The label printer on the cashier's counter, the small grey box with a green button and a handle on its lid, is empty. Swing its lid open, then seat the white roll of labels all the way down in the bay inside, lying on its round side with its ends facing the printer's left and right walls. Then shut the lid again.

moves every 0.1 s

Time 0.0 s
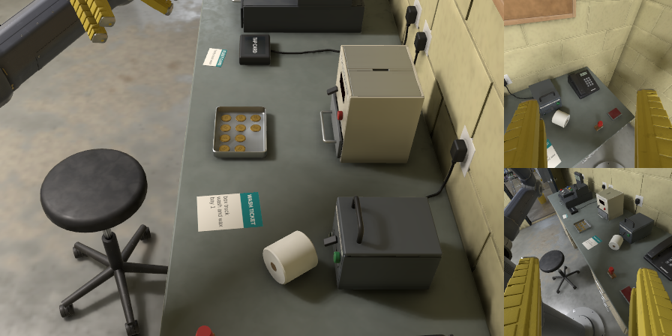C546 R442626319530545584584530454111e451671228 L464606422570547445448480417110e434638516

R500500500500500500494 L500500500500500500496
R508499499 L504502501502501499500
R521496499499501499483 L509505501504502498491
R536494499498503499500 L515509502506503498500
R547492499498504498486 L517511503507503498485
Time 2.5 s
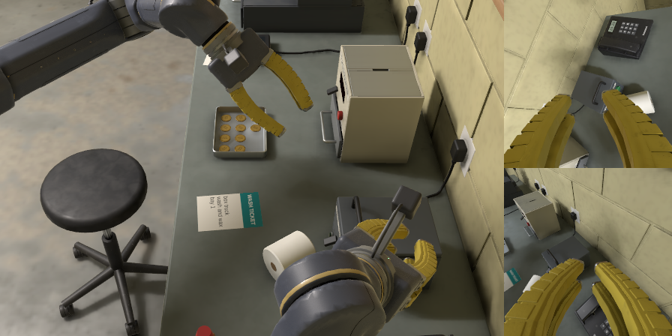C546 R550651359552553566573511433014e478675269 L517655427568563463427551454039e438659514

R533530534499503498500e509515537 L519529500509505496500
R531532536498503498493e508513537 L519530500509504497495
R529531535498503498500e507511537 L518530500509504496500
R528533535498503498500 L517530499510505496497
R527534536498503498500 L516531500510505496500
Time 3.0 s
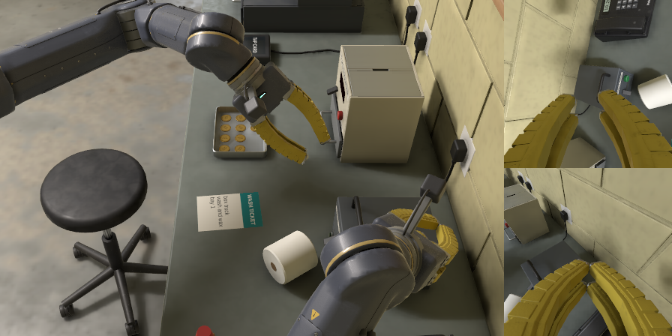C546 R568669378557554562571507429000e482681288 L528672426569565468428563473029e440664512

R526535537499504498500 L517530499510505496500
R524535537499504498500e503504534 L516531499510505496500
R523536537498503498500e502501535 L515531499510504496500
R521535537498503498500e502498535 L513529499509504496500
R520537538498503498500e500499538 L511527499509504497500
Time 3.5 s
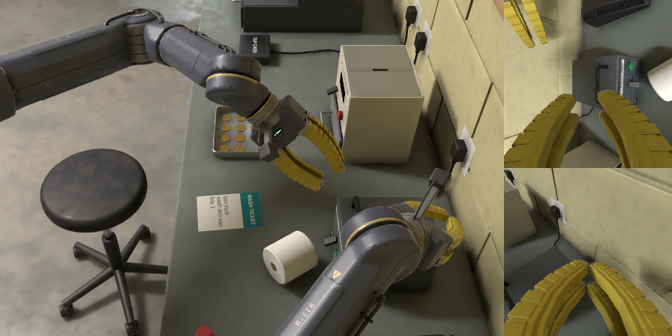C546 R580687397561555557567503426000e483683307 L536688426571565473431571490029e443670509

R518533533498503498500 L510523499508504497500
R514529528499503499500 L509520498507504497500
R509519519e498498523 L506515500505502498500
R504508510500501499500 L503507500
hold
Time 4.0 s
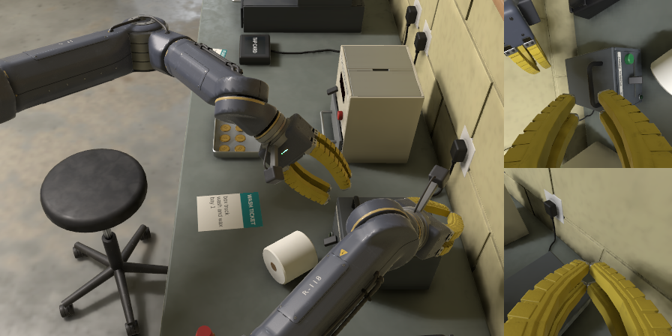C546 R585697407564554554565500424000e482682321 L539696425572565476433574500029e444673507

R499500500
hold
hold
R502507504 L504505498
R504517510 L512514495
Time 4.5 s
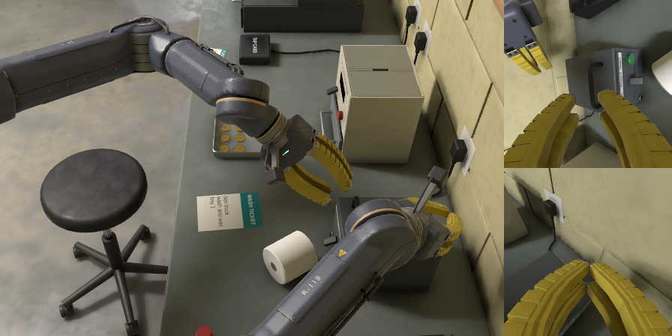C546 R585698408564554554565500424000e482683322 L540696425572565476433574500029e445673506

R505528515 L522523491500501500500
R506533517 L528528490
R505532513500501500500 L527527490
R502527506 L523522492500500499471
R500523501 L514514495
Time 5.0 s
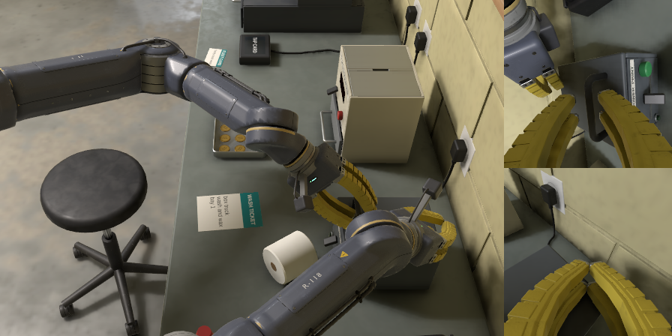C546 R588712414565554554564500423000e479685332 L552708421572565475433574500029e451681497

R500528500 L505508498
R500530499 L501506500
R499529499 L502504500
hold
hold
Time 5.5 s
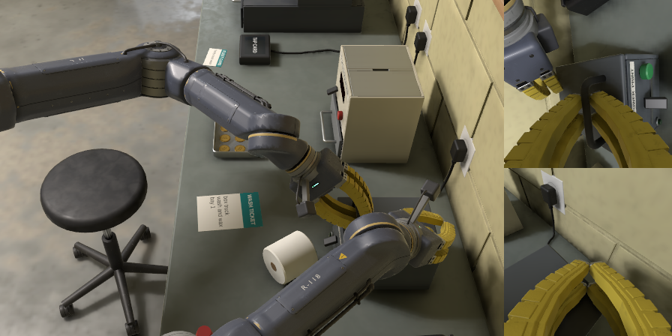C546 R588713414565553554564499423000e479686333 L553711420572565476433574500004e452682496

hold
hold
hold
L500494500499500502500
L501489500499500505500
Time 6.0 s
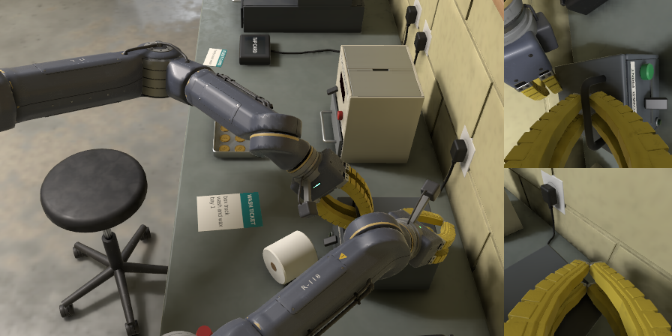C546 R588713414565553554564499423000e479686333 L554711420571567476431573500002e452682496

L503481501500500507500
R499529499 L505474501500500508500
L503482501499501506500
L501490500499501503500
hold
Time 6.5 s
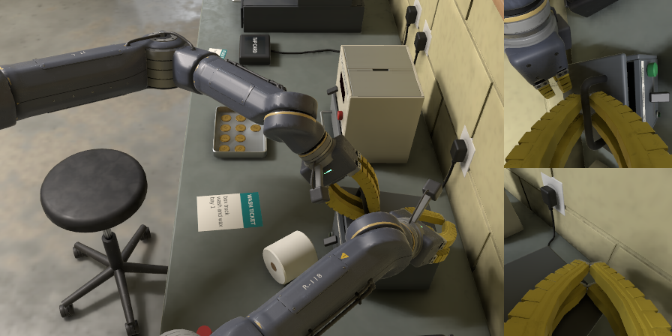C546 R588712414565553555564500423000e479685333 L555705420564573476425566500002e456674493

hold
R498507499 L500495501499500500510
R497486497498500501500 L501493501499501500509
R497475490496497497500 L501492501500501501500
R496471481495493492538 L499492501500500502500
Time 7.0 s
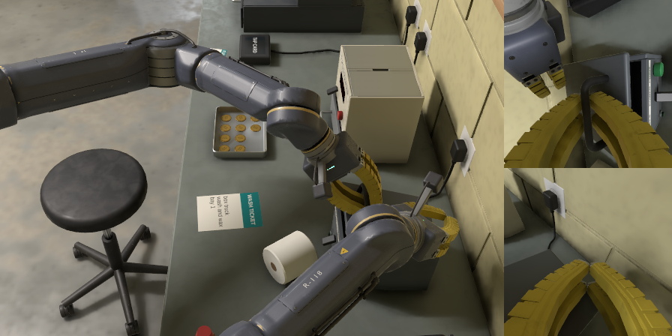C546 R587705412565554554566496425000e481684329 L556703420564573476424566501009e457673493

R495482476494490490500 L500493500500500503500
R494492476493489488500 L502493500500500504500
R493496478492489487500 L504491500500500504500
R493497477492489487500e498511467 L505491501500500505500
R493497477493488488500e497509468 L505491501500500505500
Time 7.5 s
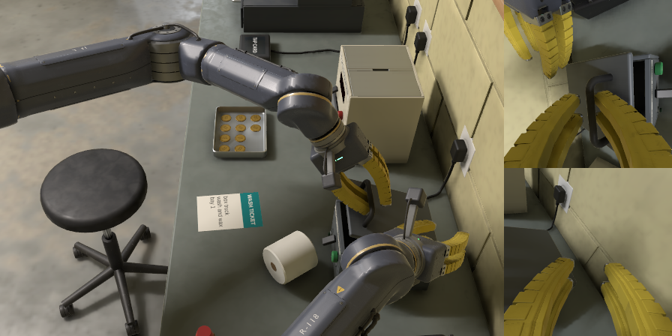C546 R584702399565547560575471441039e481688310 L558698420558578476420560500016e459668491

R493497478493488488500 L506490500500500505500
R493497481493489488500 L506491500500500505500
R491499485492489488500 L507490500500500505500
R489500493492489488500 L507491500500500505500
R486502500492488488500 L507491499500500505500
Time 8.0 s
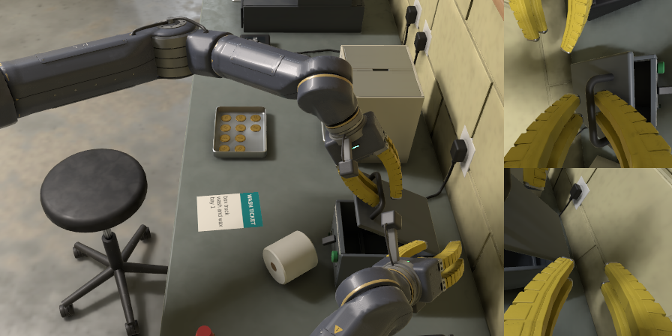C546 R579701392562542567576447462039e480690296 L561694420550583476415552501016e463662486

R485503506493488488500 L507492500500500505500
R485503507493489488500 L507492500500500504500
R484504508493489488500 L506493500500500504500
R484504508492489488500 L505495500500500504500
R487503506493490489500 L505495500500500503500
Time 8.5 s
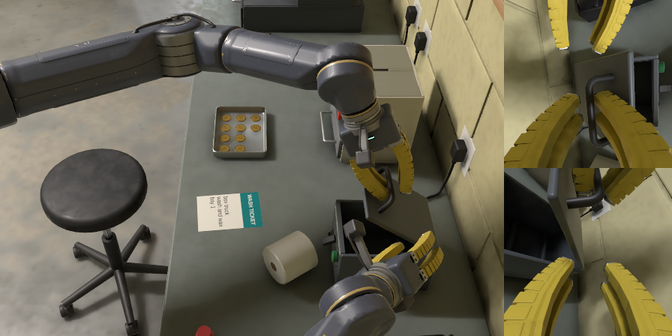C546 R571703396557538573567427486039e479691291 L564690420544586475411545501016e467657481

R490502505495492492500 L505496500500500502500
R494501503497495496500
R497500502 L501499500500499501500
hold
L500499499500500500500
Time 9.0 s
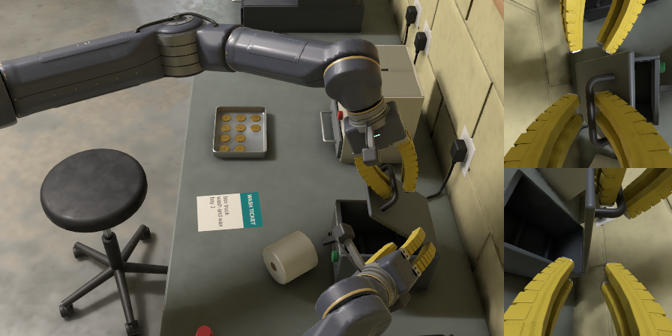C546 R569703397554538575564423493039e479691289 L565690420542587476410544500016e468655478

R500500502
R499500510501501500500 L499500500500501500500
R497499520500502500500
R497499527500502500500 L498500501500501500500
R500497527500501500495 L498500500500501500506
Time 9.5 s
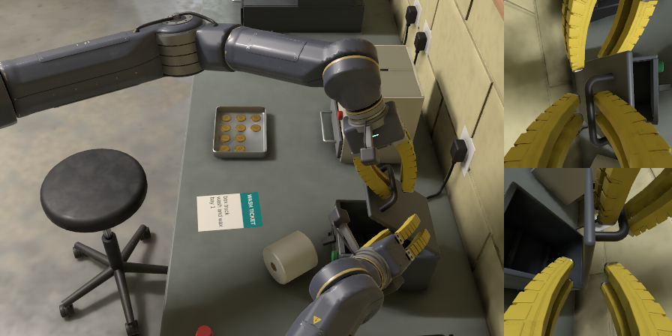C546 R568703405556538574564423491039e479691295 L565689420542587475410544501016e468655479

R505494519500501500500 L500499500500501500500
R508491511 L502496500500501500508
R506493503 L498487503
L491477506
L483467510500501500500
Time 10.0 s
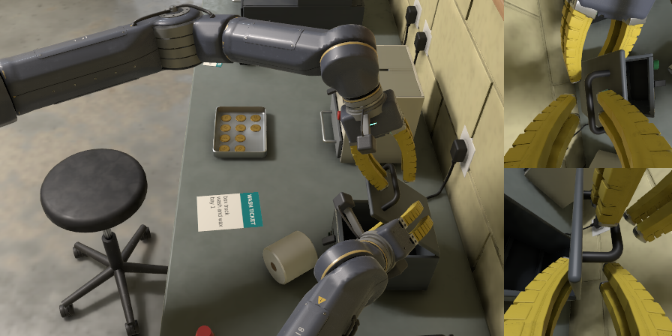C546 R570700410556538574564423491036e481689301 L563684421542587475410544502026e467652480

R500499500501500500500 L476463511501503500518
R502498500502501502500 L469475508503509500500
R504497500503502504500 L464494503504514500523
R506495500505504506500 L463507500505517501500
R507494500506505508500 L464512499505518501517e487506518
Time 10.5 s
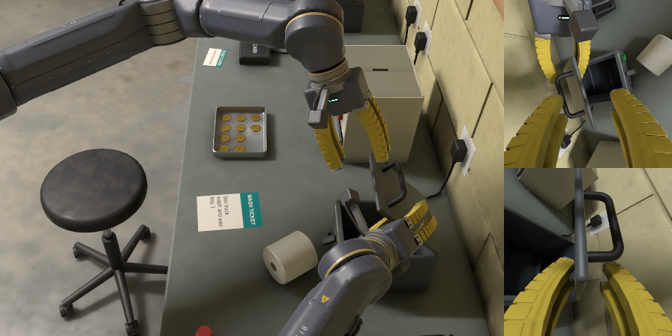C546 R572699409557537574568428484036e481689302 L545676424537589472413544524064e460646492

R509493500507505510500 L466518498506518501500e489510516
R511492500508505511500 L468525498505518501513e489512515
R511493500509506511500 L470531498505518501500
R512494500509506511500 L471534499505518501510
R512495500509506511500 L473538499506518500500
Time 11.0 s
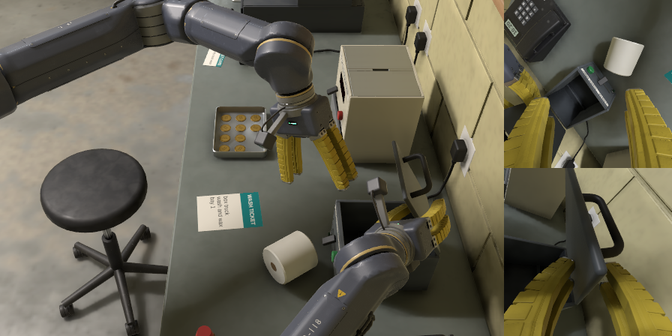C546 R577695409556537574578447468036e482687307 L529690423527592471426539554092e454652500

R513495500508506511500 L473541499505518500509
R513496499508506510500 L474542498505518501500
R513496500509506511500 L475541499505517501507
R513497500509506511500 L478536499504514500500
R513497499508506511500 L482528499503511500500
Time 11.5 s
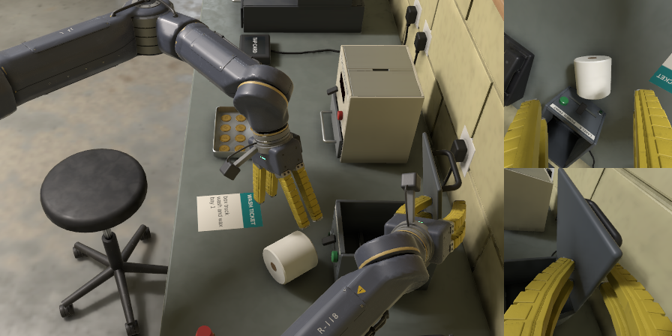C546 R584693409556537574583470453036e482684314 L516711423519594472445534576106e449660504

R513498500508506511500 L490516499502507500500
R514499499508506510500
R513500500507505509500
R511500499506504508500
R508500500505503507500
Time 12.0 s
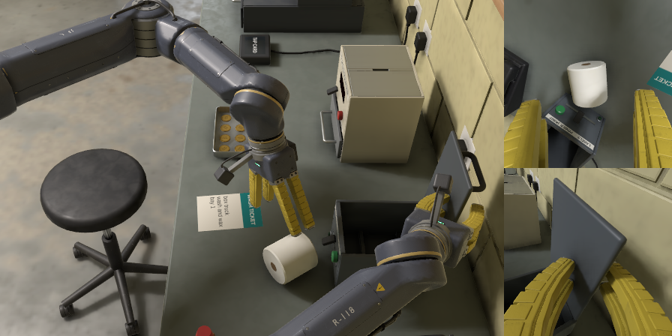C546 R590692409556537574582491443036e483680322 L515713423518594473448533579106e449662505

R506500500504503505500
hold
R501501500
hold
hold
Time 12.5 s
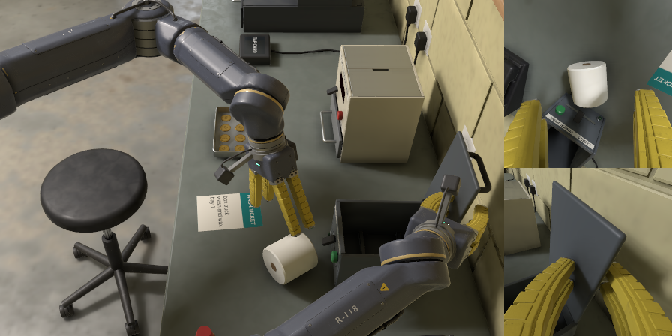C546 R591693409556537574581495441036e483679324 L515713423518594473448533579106e449662505

L502510498
L504520495
L506532492
L508536490500500500500
L507539489
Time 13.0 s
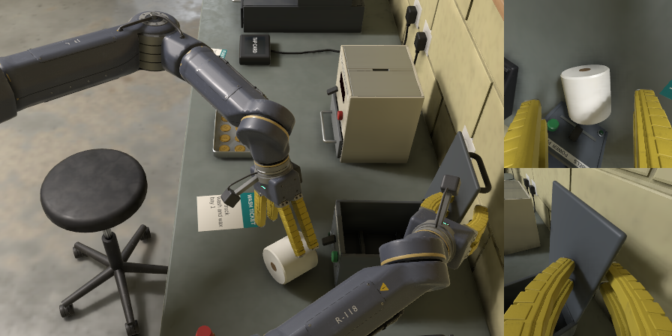C546 R591693409556537574581495441036e483679324 L518727419518595473448533579106e451668501

L507535490500500500460
L505529491500500500460
L504522494500500499460
L502512497
hold
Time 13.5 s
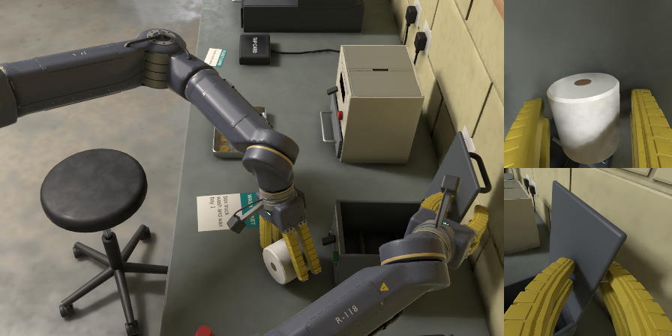C546 R591693409556537574581495441036e483679324 L520738416518594473448533579096e453676497

L500499500500500500460
L501499500500500500470
hold
L500500500
hold
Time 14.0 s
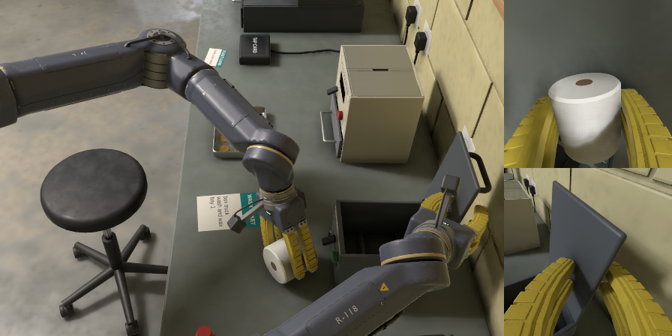C546 R591693409556537574581495441036e483679324 L520738416518594473448533579077e453676497

hold
L500485500500499500500
L500469500500497500500
L501453500500496500500
L501446501500495501500
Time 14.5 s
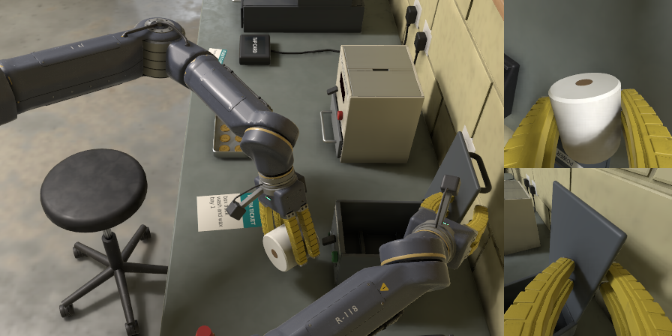C546 R591693409556537574581495441036e483679324 L520725416519594473445533577077e453670498

L506443502500491501500e505471499
L512447502500487501500e507474495
L519461502500484500500
L524476503501482500500
L526489504501480500500
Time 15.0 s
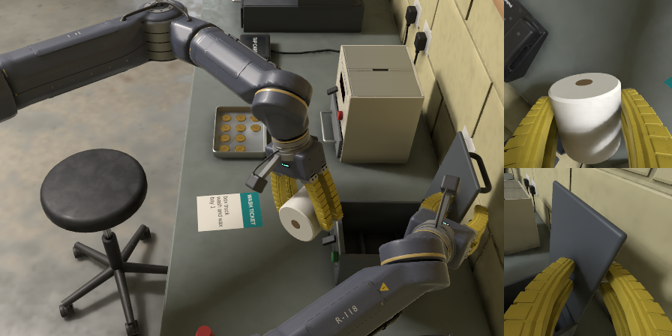C546 R591693409556537574581495441036e483679324 L529704417525595480426532559077e457657495

L527496504500480499500
L527499504500480499500
L527499504500480499500
L528499504500480500500
L531501504500480500500
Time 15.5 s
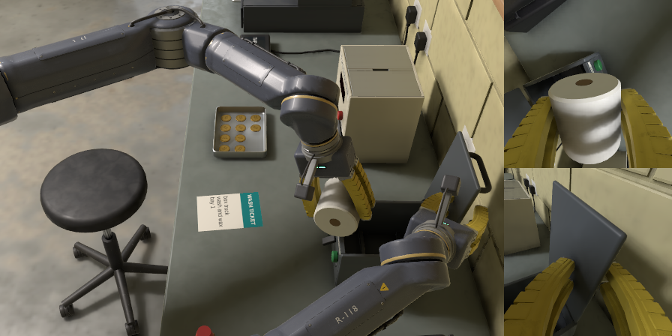C546 R591693409556537574581495441036e483679324 L543704420530595489410532529077e463656487

L538504504501480499500
L544507504501481499500
L544508503501484499500
L537508503500489499500
L522505501500494499500
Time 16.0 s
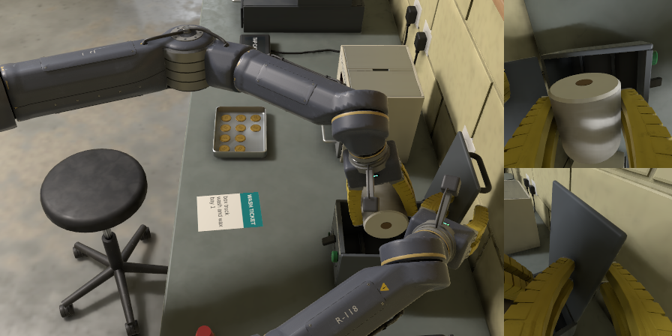C546 R591693409556537574581495441036e483679324 L563708422532595499405532503077e472656470

hold
hold
hold
R500500500 L503514500
L505529500e501521494
